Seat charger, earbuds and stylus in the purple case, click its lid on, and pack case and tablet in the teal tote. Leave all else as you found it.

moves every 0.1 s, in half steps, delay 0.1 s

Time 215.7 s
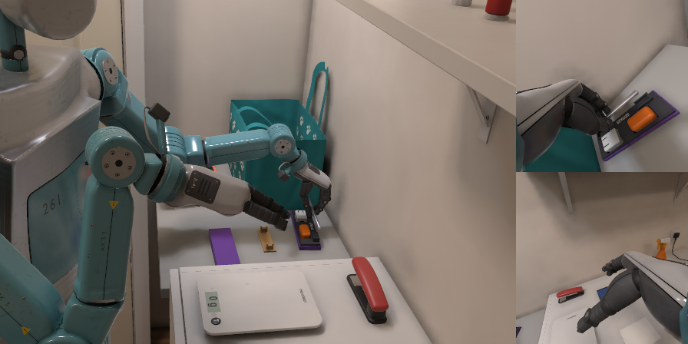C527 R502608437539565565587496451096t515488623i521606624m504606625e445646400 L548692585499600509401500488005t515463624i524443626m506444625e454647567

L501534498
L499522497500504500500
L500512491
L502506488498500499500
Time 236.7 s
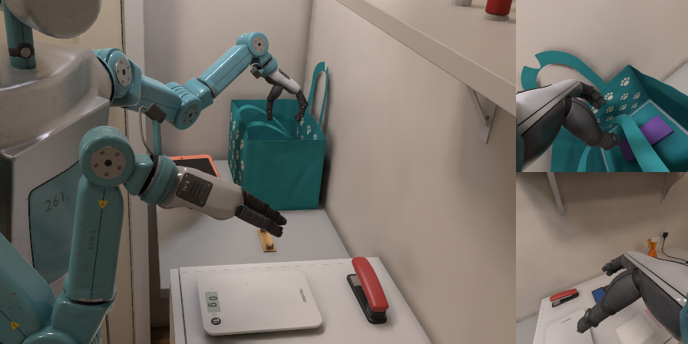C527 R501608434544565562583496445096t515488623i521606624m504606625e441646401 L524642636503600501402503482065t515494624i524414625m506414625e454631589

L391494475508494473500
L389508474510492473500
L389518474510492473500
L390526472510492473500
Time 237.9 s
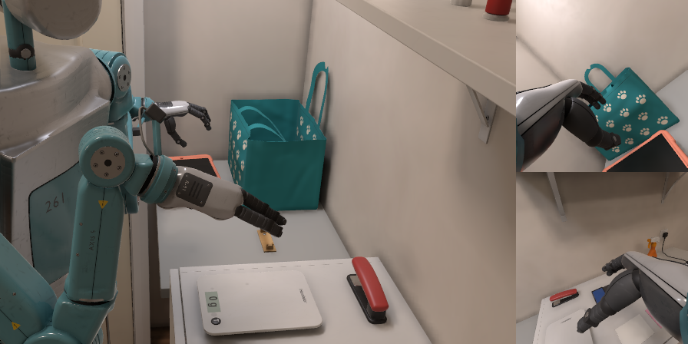C527 R501608434544565562583496445096t515488623i521606624m504606625e441646401 L461660617559577526427564476065t515494624i524414625m506414625e429666538

L410568474509492471500e509502471
L413572485509492471500e487502491
L419574506511492467500e457500508
L424574527511492467500e430496524
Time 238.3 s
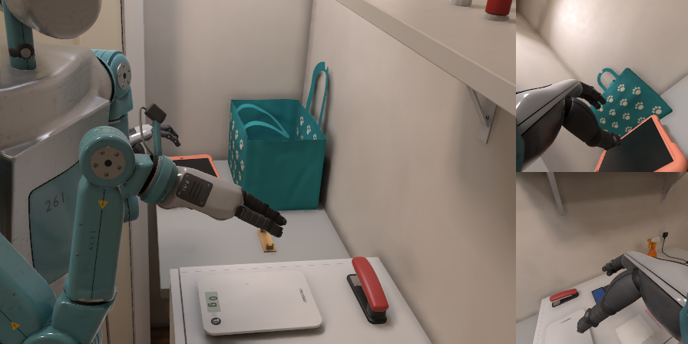C527 R501608434544565562583496445096t515488623i521606624m504606625e441646401 L443673613573559535445581478065t515494624i524414625m506414625e426666535

L437570545511492472500e419490545
L451562553508492477500e422482560
L465550547505494482500e438476564
L475536534504496488500e457476559
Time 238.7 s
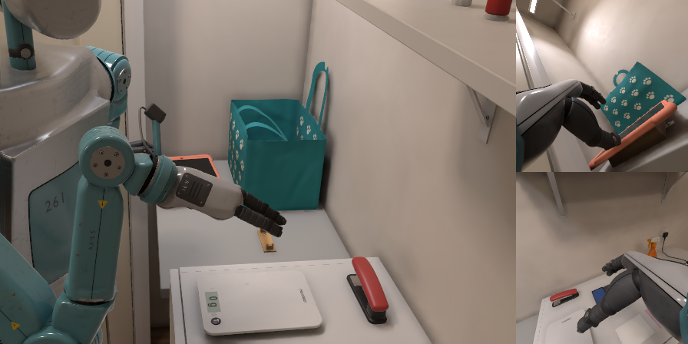C527 R501608434544565562583496445096t515488623i521606624m504606625e441646401 L431686623582539542465592483065t515494624i524414625m506414625e410662547

L488520518e477486533
L497508505498498499500
hold
hold
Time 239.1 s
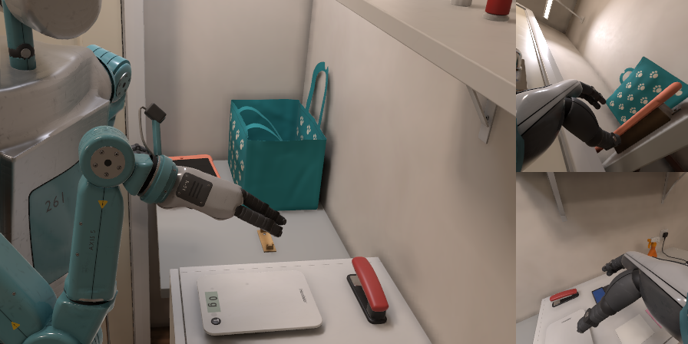C527 R501608434544565562583496445096t515488623i521606624m504606625e441646401 L429690626583535544469594483065t515494624i524414625m506414625e407661551

L508512502t500497500i500503500m500503500
L518524505t500491500i500509500m500508500e494494515
L526528507t500487500i500512500m500512500
L526526507499500502500t500488500i500512500m500512500
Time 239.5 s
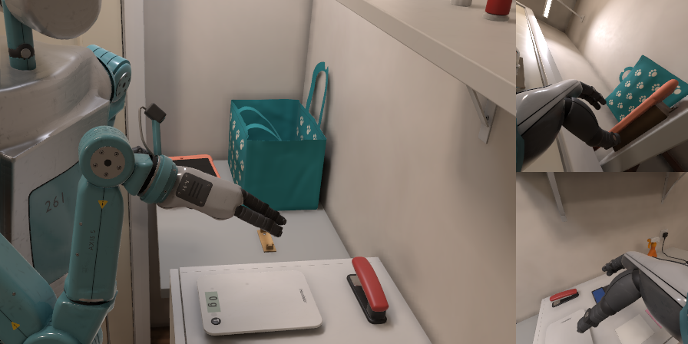C527 R501608434544565562583496445096t515488623i521606624m504606625e441646401 L431693627582535544469594483054t515489624i524419625m506419625e407660554

L529520509t500491500i500505500m500505500
L533516511t500498500i500504500m500504500
L535510510t500498500
L535504510
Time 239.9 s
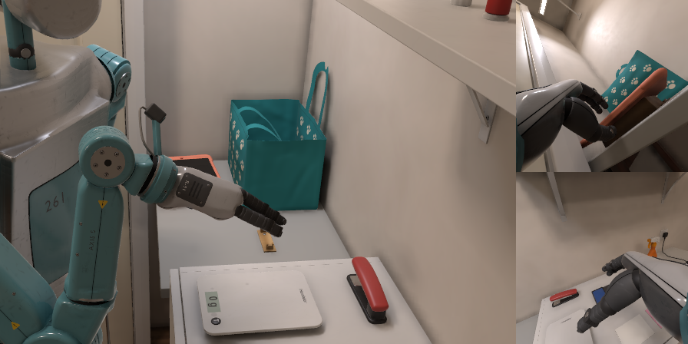C527 R501608434544565562583496445096t515488623i521606624m504606625e441646401 L438697629582536544468593483036t515479624i524428625m506428625e410659557

L531502510t500490498i499506499m500505499
L526500507t500499500i500501500m500501500
L516500504t500494499i499503499m500503499
Lt500503501i500498501m500498501
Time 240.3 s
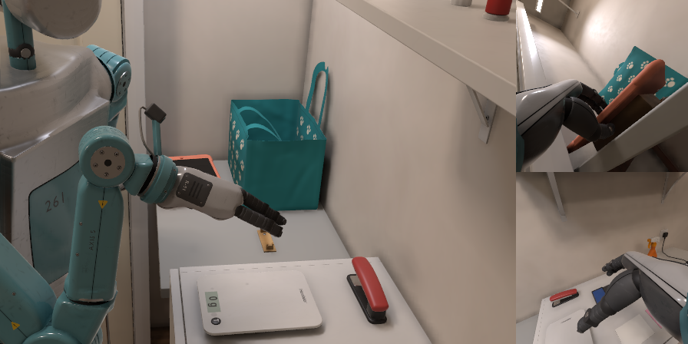C527 R501608434544565562583496445096t515488623i521606624m504606625e441646401 L444697631582536544468593483028t515474624i524432625m506431625e413660557

hold
hold
Lt500498500i500503500m500503500
Lt500495500i500507500m500505500
Lt500495500m500505500
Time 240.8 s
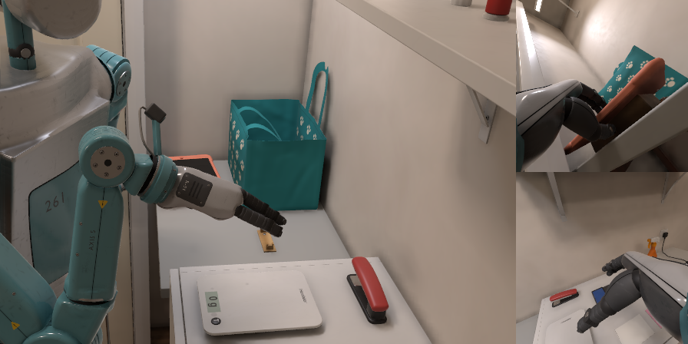C527 R501608434544565562583496445096t515488623i521606624m504606625e441646401 L444697631582536544468593483028t515475624i524432626m506431625e413660557

Lt500495500i500507500m500505500
Lt500496500i500507500m500505500
Lt500496500i500505499m500505500
Lt500496500i500501499m500505500
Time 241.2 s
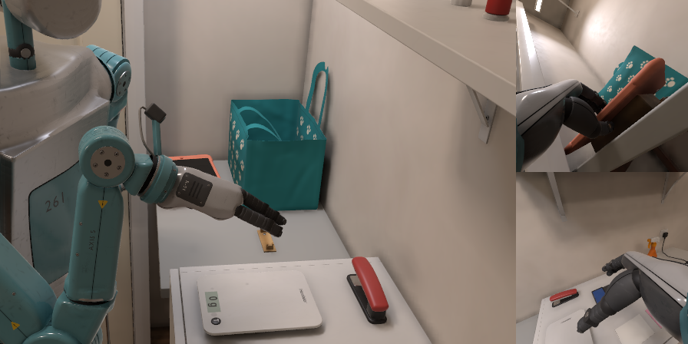C527 R501608434544565562583496445096t515488623i521606624m504606625e441646401 L444697631582536544468593483016t516469624i524439627m506438626e413660557

Lt499500500i500504499m500501500
Lt501490497i499510498m500505498
Lt502480493i497515496m499510495
L500498500t503474489i496517493m499513493
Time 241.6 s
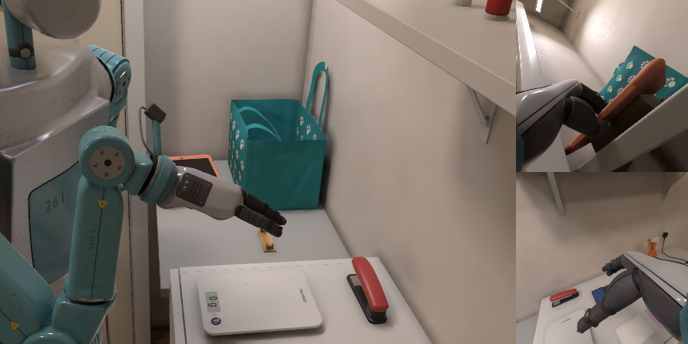C527 R501608434544565562583496445096t515488623i521606624m504606625e441646401 L444697631582536544469593483012t515467624i525440627m506440625e413660558

L500488500
L500472500
L502456501499500506500t503476490
L505442503498500508500i498515494
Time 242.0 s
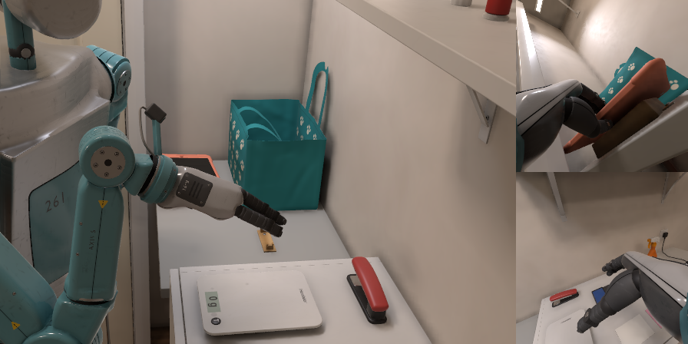C527 R501608434544565562583496445096t515488623i521606624m504606625e441646401 L445692631582538544467593483009t514465623i523442626m506441625e414662552

L512424504496500516500
L520410506493500526500
L527410508492500532500
L534420509490500535500
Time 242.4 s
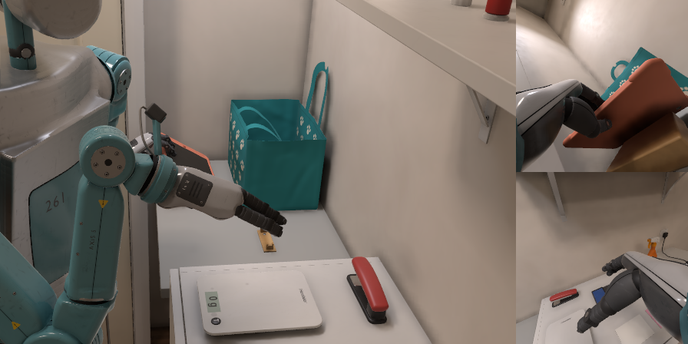C527 R501608434544565562583496445096t515488623i521606624m504606625e441646401 L449676632573554541450584478008t513464623i524443625m506440625e413664542

L542432511489500537500
L545440513491500538500t506479492m499514493
L549446515491500538500
L551450516491500538500e488484555
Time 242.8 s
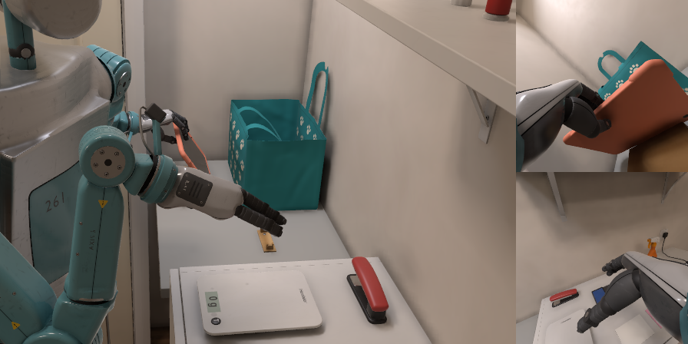C527 R501608434544565562583496445096t515488623i521606624m504606625e441646401 L457665635553577535428563471008t513464623i524443625m506439626e407662546

L553452515491500538500
L551446514489500537500
L540428510493504530500
L526408507495508522500
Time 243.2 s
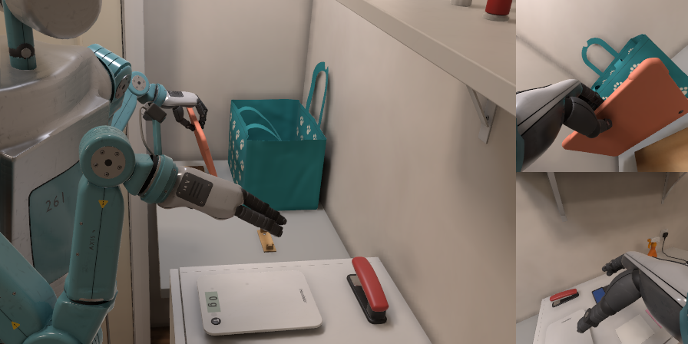C527 R501608434544565562583496445096t515488623i521606624m504606625e441646401 L467654638530591529413539469008t515465623i524442626m506440625e406655563

L516396504497510514500e503448588
L512394504499510511500e508444582
L510396503500510509500e511438576
L510396503497510510500
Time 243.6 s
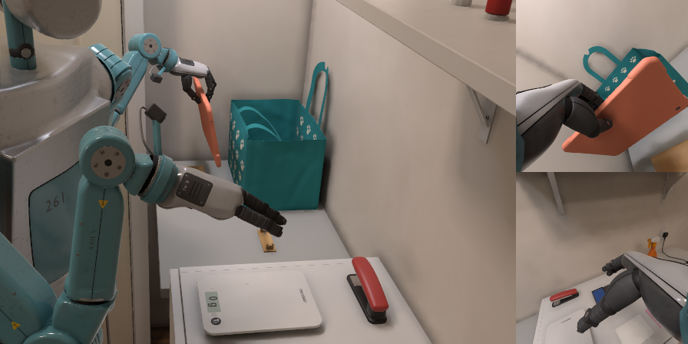C527 R501608434544565562583496445096t515488623i521606624m504606625e441646401 L470632638523594525408529475008t515465623i524442626m506441625e407643582

L512396502497510510500
L519398503500510509500
L534404505500510509500
L551414507498508508500
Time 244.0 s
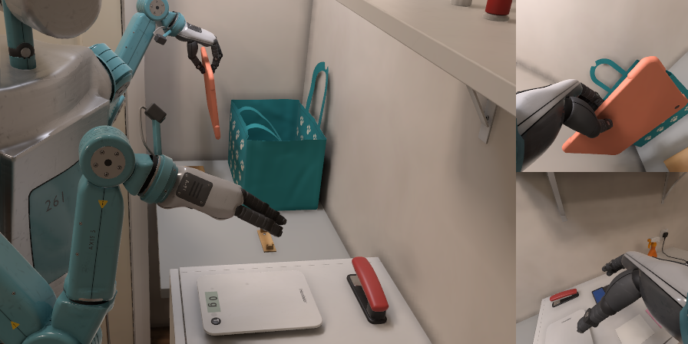C527 R501608434544565562583496445096t515488623i521606624m504606625e441646401 L474611639517596522404521482008t515465623i524442626m506441625e413626596

L569430510499506506500
L585450512500504504500
L594470512
L598484512
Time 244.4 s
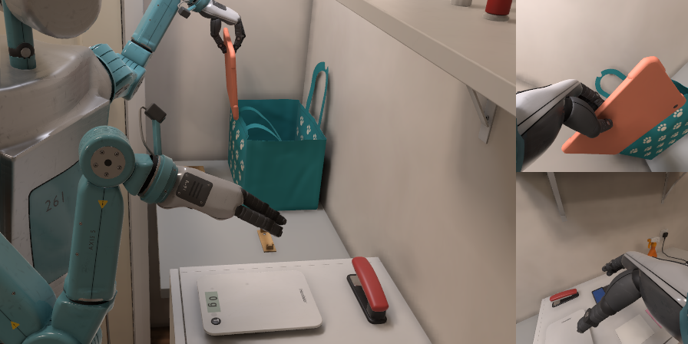C527 R501608434544565562583496445096t515488623i521606624m504606625e441646401 L491601642514597520403517485008t515465623i524442625m506441625e425612604

L598492512
L598496512
L598498512
L597500514
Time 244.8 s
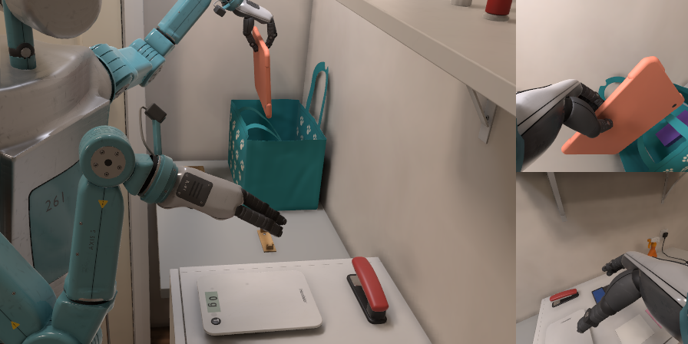C527 R501608434544565562583496445096t515488623i521606624m504606625e441646401 L513600644513597520403517485008t516465623i524442625m506441625e436603605

L586508513502502496500
L572516509
L546526507
L523528503
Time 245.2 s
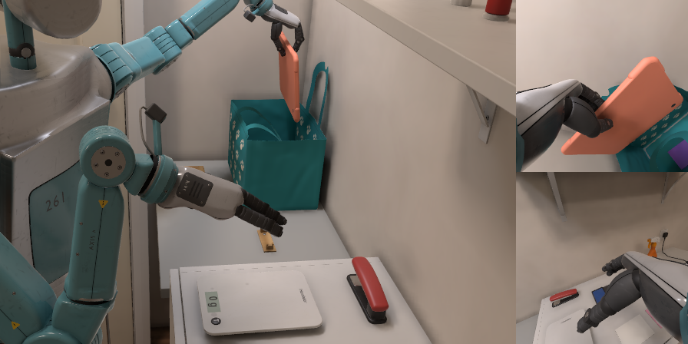C527 R501608434544565562583496445096t515488623i521606624m504606625e441646401 L529604646514597520403517486008t516465623i524442625m506442625e444596604

L506518501501500498500
L500504500
hold
hold
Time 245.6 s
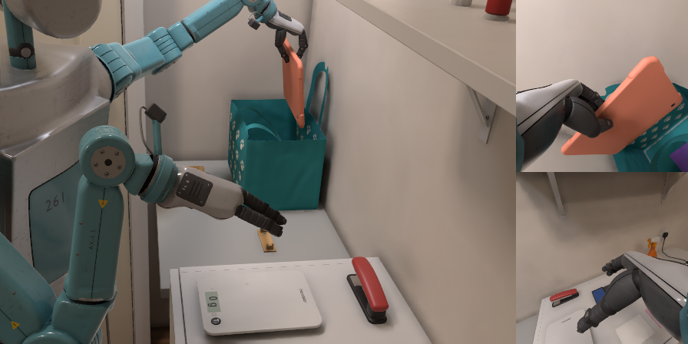C527 R501608434544565562583496445096t515488623i521606624m504606625e441646401 L530607647514597520403518486008t516465623i524442625m506442625e444597605

hold
hold
hold
L496494498
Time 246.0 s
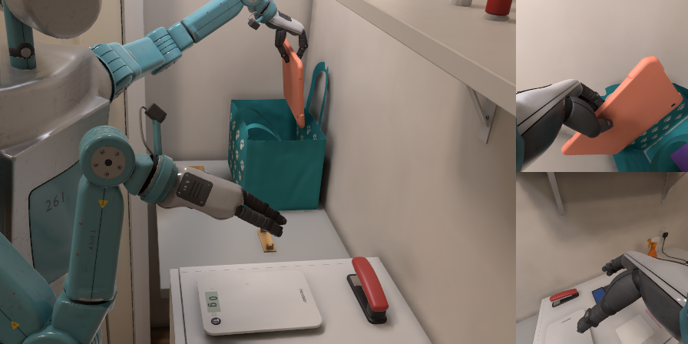C527 R501608434544565562583496445096t515488623i521606624m504606625e441646401 L530607647515597520403518486008t516465623i524442625m506442625e444597605

hold
hold
hold
L494512499496496498500
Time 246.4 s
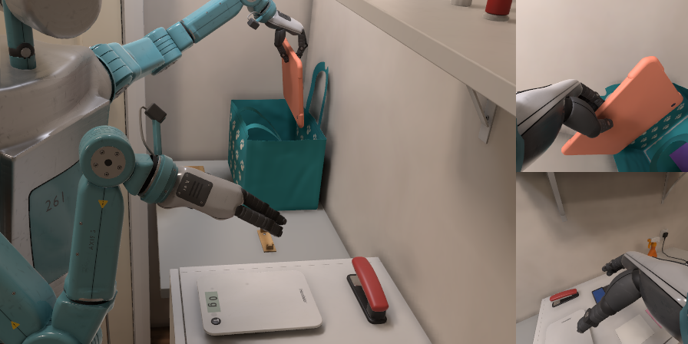C527 R501608434544565562583496445096t515488623i521606624m504606625e441646401 L529607647515597520403518486008t516465623i524442625m506442625e444597605

L488528501492494498500
L490548501e476518503
L497562501498498499500
L502576501
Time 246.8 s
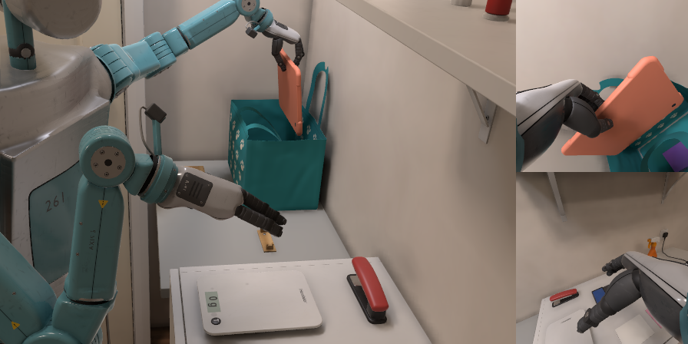C527 R501608434544565562583496445096t515488623i521606624m504606625e442646401 L528617647514597517403518482008t516465623i524442625m506442625e439602605

L503582499
L503584499
L505584498
L506586501e494512499
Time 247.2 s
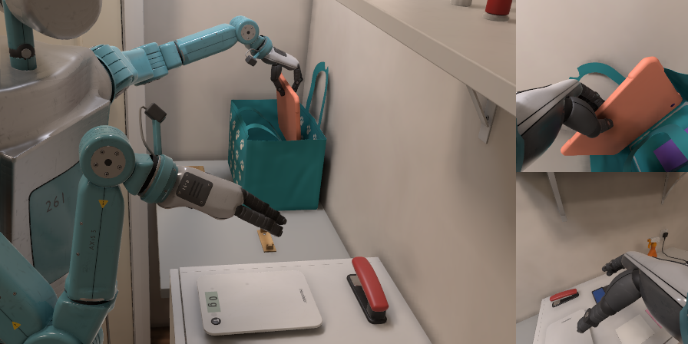C527 R501608434544565562583496445096t515488623i521606624m504606625e442646401 L529636647514597517403518482008t516465623i524442625m506442625e436607604

L509584500
L508580502
L508574502
L506562501
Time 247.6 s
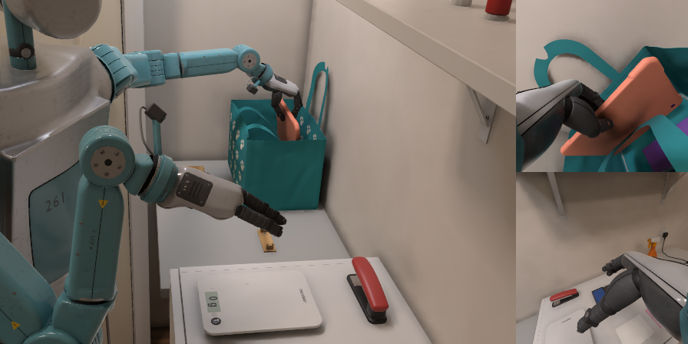C527 R501608434544565562583496445096t515488623i521606624m504606625e441646401 L531655647514597517403518482008t516465623i524442625m506442625e436610604

L503548499
L501534498
L501522498
L500510500
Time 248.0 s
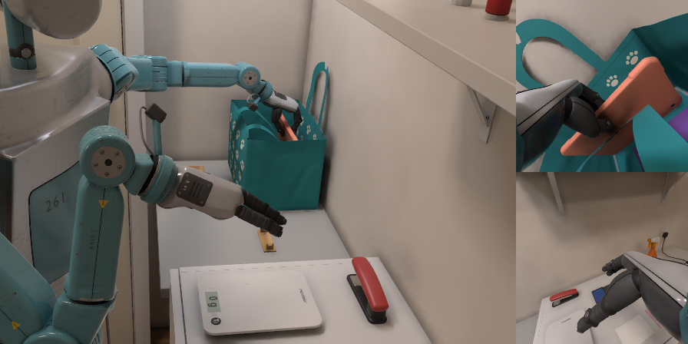C527 R501608434544565562583496445096t515488623i521606624m504606625e441646401 L531664647515597517403518482008t516465623i524442625m506442625e438612603

hold
hold
hold
L501498498t501488496i498507497m500506497
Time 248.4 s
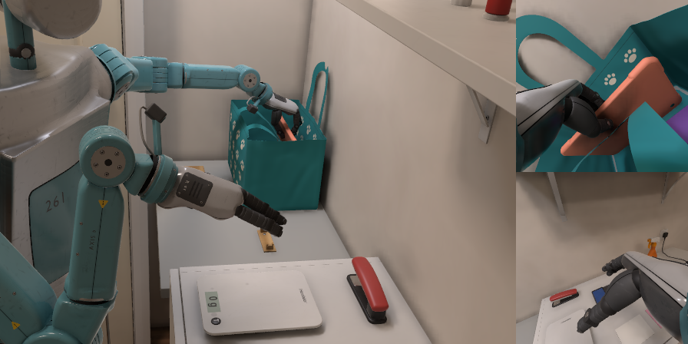C527 R501608434544565562583496445096t515488623i521606624m504606625e441646401 L531664647515597517403518482008t516465623i524442625m506442625e438612603

L503498499t500499500i500501500m500501500
Lt500501500i500499500m500499500
L504496500t500501500i500498500m500498500
L512498502501500494500t500501500i500498500m500498500
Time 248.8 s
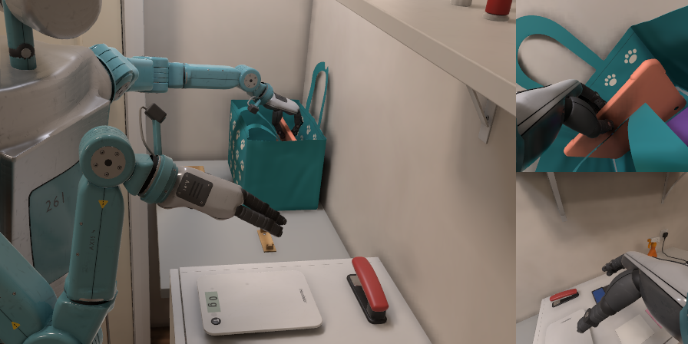C527 R501608434544565562583496445096t515488623i521606624m504606625e441646401 L532664647515597517403518482013t516468624i524441626m506440625e439612603

L525496504501500485500t500502500i500497500m500497500
L531496505503500481500t500505500i500494500m500495500
L531496505503500481500
L530496507503500481500t500502500m500497500
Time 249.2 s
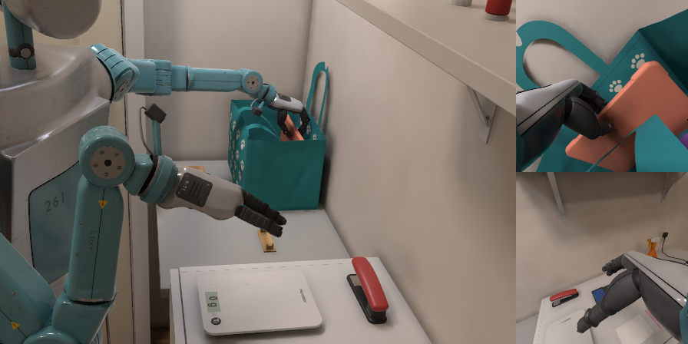C527 R501608434544565562583496445096t515488623i521606624m504606625e441646401 L539663648527594519406530482022t516472624i524435626m506435625e442614601

L528494506502500483500
L517484502m500499500e507496499
L506472501502500496500
L500462500
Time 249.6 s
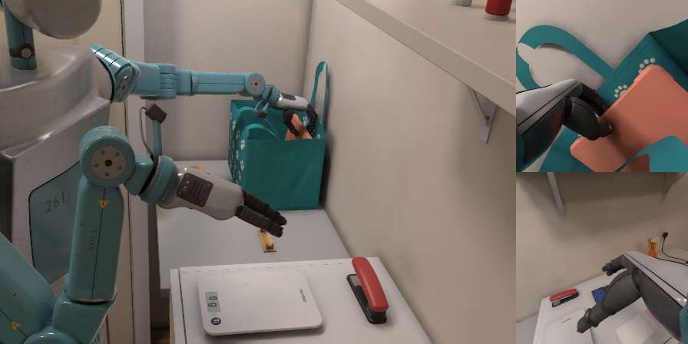C527 R501608434544565562583496445096t515488623i521606624m504606625e441646401 L543659649534592521409538483024t516472624i524434626m506434625e444614601

L498458499
L495442493498498499500
L488428484497496501500
L474420472495494502500
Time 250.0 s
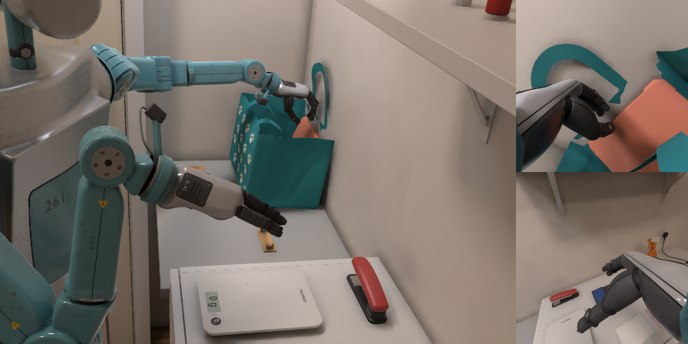C527 R501608434544565562583496445096t515488623i521606624m504606625e441646401 L542647648534592520409538481024t516472624i524434626m506434625e439610603

L464418462494492499500
L452424454494490499500
L445432450493490501500
L437442443493490501500
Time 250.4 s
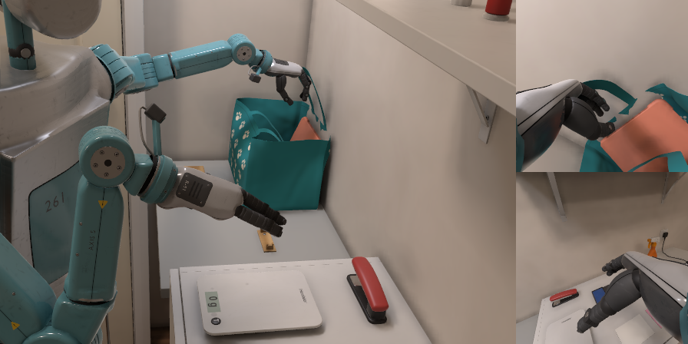C527 R501608434544565562583496445096t515488623i521606624m504606625e441646401 L532631638533592519411537474024t516472624i524434626m506434625e428613603

L433454439493490501500
L430464435493492501500e445520488
L429470434493492501500
L430476435492492502500
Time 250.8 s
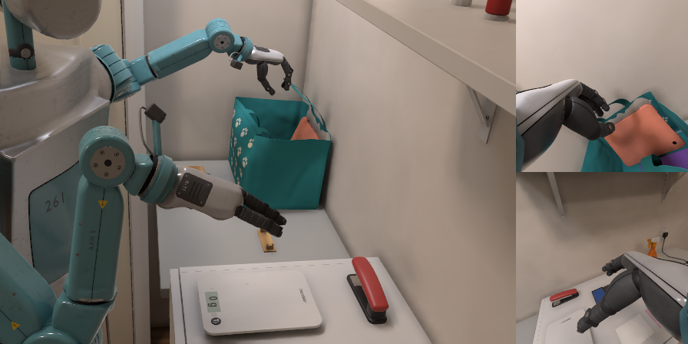C527 R501608434544565562583496445096t515488623i521606624m504606625e441646401 L517622625532593517413536466024t516472624i524434626m506434625e416618601

L437478441492492502500
L450484453
L465490468495498502500
L483496482
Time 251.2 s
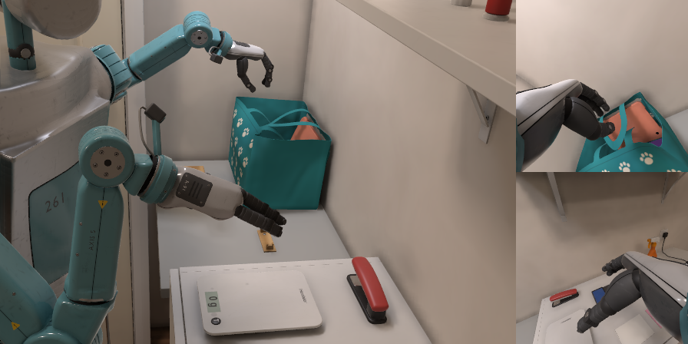C527 R501608434544565562583496445096t515488623i521606624m504606625e441646401 L506618615531594515415535460024t516472624i524434626m506434625e410621598

hold
hold
L500500500500500500500
hold
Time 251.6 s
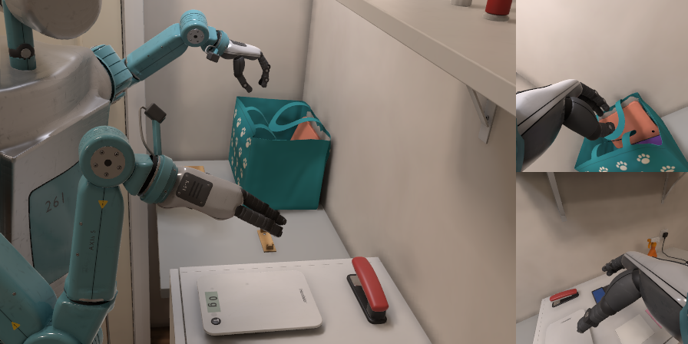C527 R501608434544565562583496445096t515488623i521606624m504606625e441646401 L505617614531594515415534460024t516472624i524434626m506434625e409622598

hold
hold
hold
hold
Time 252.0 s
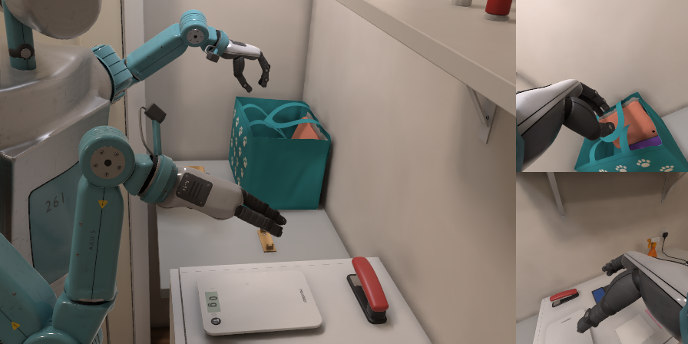C527 R501608434544565562583496445096t515488623i521606624m504606625e441646401 L505617614531594515415534460024t516472624i524434626m506434625e409622598

hold
hold
hold
hold
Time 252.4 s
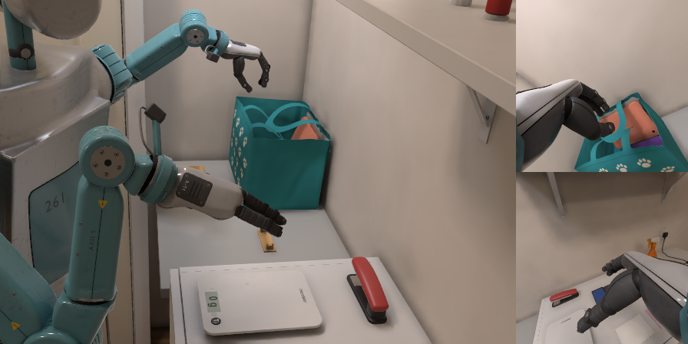C527 R501608434544565562583496445096t515488623i521606624m504606625e441646401 L505617614531594515415534460024t516472624i524434626m506434625e409622598

hold
hold
hold
hold
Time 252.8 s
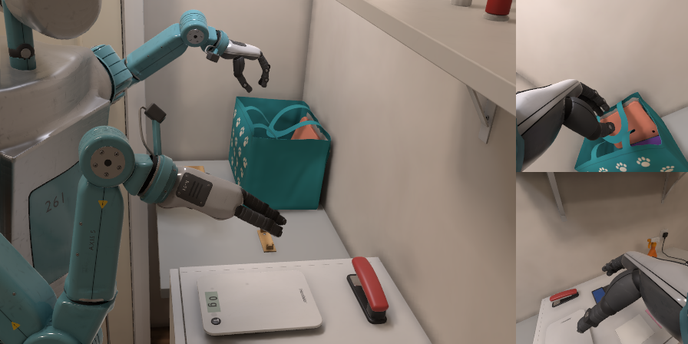C527 R501608434544565562583496445096t515488623i521606624m504606625e441646401 L505617614531594515415534460024t516472624i524434626m506434625e409622598

hold
hold
hold
hold
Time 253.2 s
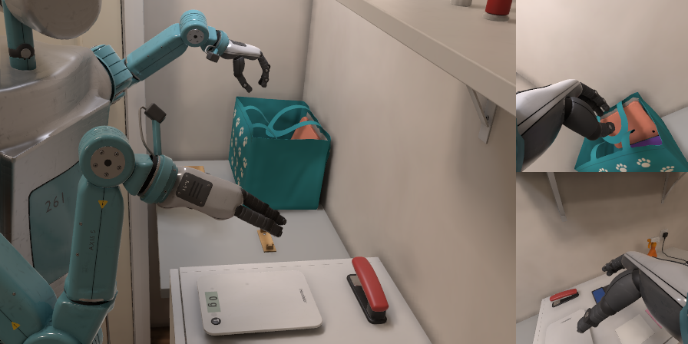C527 R501608434544565562583496445096t515488623i521606624m504606625e441646401 L505617614531594515415534460024t516472624i524434626m506434625e409622598

hold
hold
hold
hold
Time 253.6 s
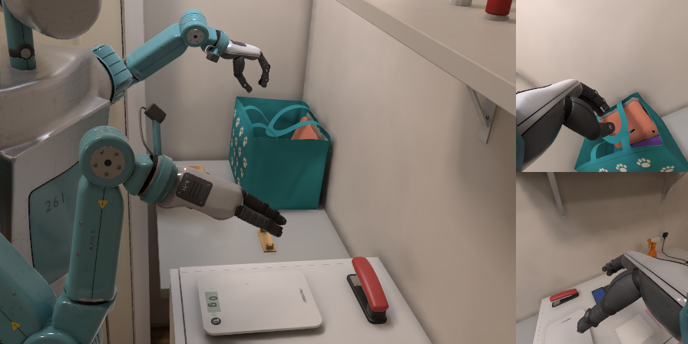C527 R501608434544565562583496445096t515488623i521606624m504606625e441646401 L505617614531594515415534460024t516472624i524434626m506434625e409622598

done
